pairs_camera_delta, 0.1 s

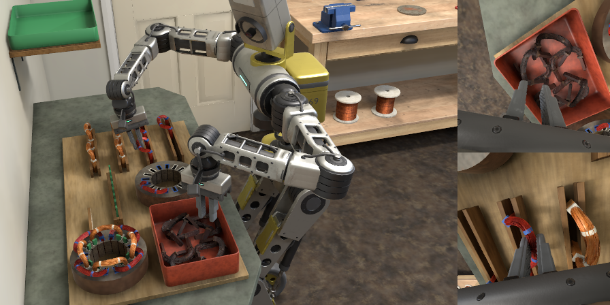R -297 -27 1804, 20 79 58, -94 31 -11, 11. L -52 150 1344, 1 84 55, -87 -26 42, 21. Base. Camera 1028, -1 -84 -54

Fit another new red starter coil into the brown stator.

R: position x=+0 y=-10 z=-6 rotation rx=+0.0 ry=+0.0 rz=+0.1 grip=-11 | L: position x=+0 y=+0 z=+0 | base forward=+0 left=+0 turn_left=+0.0
